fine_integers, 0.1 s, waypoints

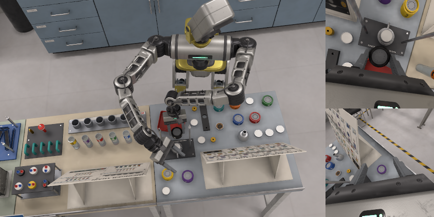R 635 -73 215, 28 70 -66, 93 -37 0, 74. L 426 -100 75, 40 10 -91, 22 -98 -1, 57. Base. Camera 1126 25 1625, -47 -12 -88, -10 99 -8
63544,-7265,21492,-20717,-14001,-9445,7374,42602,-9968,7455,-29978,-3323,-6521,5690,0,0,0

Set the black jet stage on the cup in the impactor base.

63775,-5541,14282,-20193,-13901,-9855,7375,43108,-10785,7254,-30144,-2866,-6609,4704,0,2,1
